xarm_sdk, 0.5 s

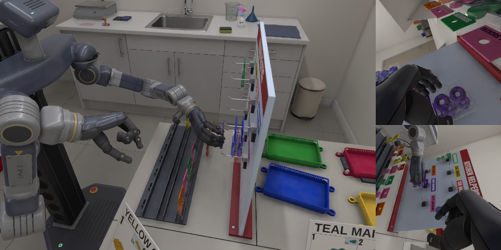R 497 -319 383, 60 0 -80, 30 93 23, 16, tips 15 25 125, 15 68 126, 7 44 74, -10 41 66, -21 39 60. L 688 8 185, 93 1 -36, 1 100 5, 53, tips 15 -11 125, 21 -80 125, 4 -79 125, -13 -78 122, -28 -77 109. Base. Camera 705 -726 788, -15 78 -60, 98 18 0
right.set_servo_cartesian([496.8, -319.4, 382.8, 164.2, 34.1, 153.0])
right.set_gripper_position(143)
right.move_thumb(15.0, 24.7, 124.9)
right.move_index(15.5, 68.0, 125.7)
right.move_middle(6.7, 43.6, 74.2)
right.move_ring(-9.9, 40.5, 66.1)
right.move_little(-21.3, 39.0, 59.8)
left.set_servo_cartesian([687.5, 8.3, 185.5, 172.6, 68.5, 172.4])
left.set_gripper_position(473)
left.move_thumb(15.3, -11.3, 124.7)
left.move_index(21.1, -80.0, 125.5)
left.move_middle(4.3, -79.5, 125.5)
left.move_ring(-12.8, -78.4, 121.5)
left.move_little(-27.6, -76.7, 109.0)
base.move(0.0, 0.0, 0.0)

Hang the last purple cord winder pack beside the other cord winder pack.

right.set_servo_cartesian([497.0, -319.5, 382.7, 164.1, 34.1, 153.0])
right.set_gripper_position(141)
right.move_thumb(15.0, 24.3, 124.9)
right.move_index(15.3, 68.1, 125.8)
right.move_middle(6.6, 43.6, 74.3)
right.move_little(-20.9, 39.1, 59.5)
left.set_servo_cartesian([716.1, 7.1, 178.7, 170.1, 68.5, 170.1])
left.set_gripper_position(439)
left.move_thumb(15.2, -13.7, 124.7)
left.move_index(21.1, -78.8, 125.4)
left.move_middle(4.1, -78.6, 125.2)
left.move_ring(-12.7, -78.3, 121.5)
left.move_little(-27.6, -75.9, 109.1)
base.move(0.0, 0.1, 0.0)
